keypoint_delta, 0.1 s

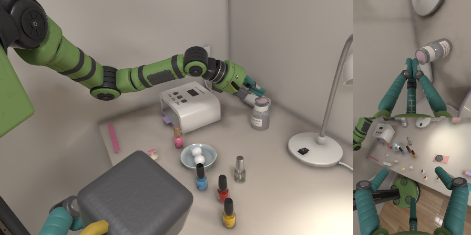R -48 198 87, 27 67 70, 95 -8 -29, 102. L 203 387 681, 81 58 14, -44 74 -51, 2. Camera 517, -7 55 83, 99 13 0

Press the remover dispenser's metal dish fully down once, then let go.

R499500499499499501499499501 L467467494502496503499503499
